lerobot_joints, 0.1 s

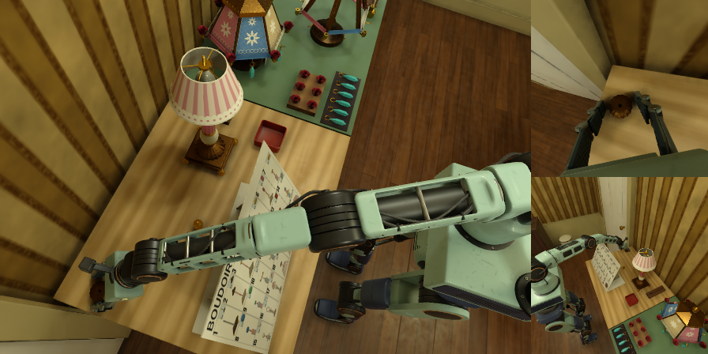R joints -28 92 -7 31 14 22 -9, 781 371 26, 52 27 -81, 46 -89 0, 64. Torso joints 442. Base. Camera 457 373 929, 3 -43 -90, -95 -30 11
{"j1.pos": -27.8, "j2.pos": 91.8, "j3.pos": -6.7, "j4.pos": 30.8, "j5.pos": 14.2, "j6.pos": 21.7, "j7.pos": -8.8, "grip.pos": 46, "t1.pos": 441.6, "forward.pos": 0.0, "left.pos": 0.0, "turn_left.pos": 0.0}

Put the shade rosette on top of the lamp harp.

{"j1.pos": -27.8, "j2.pos": 91.8, "j3.pos": -6.8, "j4.pos": 30.8, "j5.pos": 14.2, "j6.pos": 21.7, "j7.pos": -8.8, "grip.pos": 46, "t1.pos": 441.6, "forward.pos": 0.0, "left.pos": 0.0, "turn_left.pos": 0.0}
